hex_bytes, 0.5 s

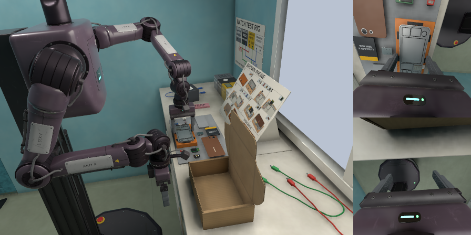R -98 642 663, 0 100 0, 17 0 -99, 110. L -17 587 989, 0 100 0, -99 0 -13, 76. Base. Camera 1395, -4 47 88, 100 8 0

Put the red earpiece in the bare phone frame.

8028058028008008000008A57FE7F68008008004FD800800800
